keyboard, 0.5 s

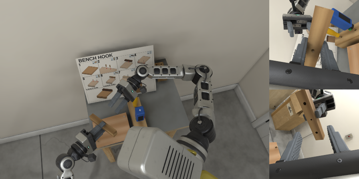R -93 945 377, -60 16 -79, -38 -92 10, 53. L -140 957 292, 65 16 74, 9 95 -29, 27. Base. Camera 1253, 0 90 44, 100 0 0

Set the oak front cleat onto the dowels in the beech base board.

R> d40 f12 w2 i20 e5 l21 z4 L> a40 f71 w1 k10 e15 j25 x27
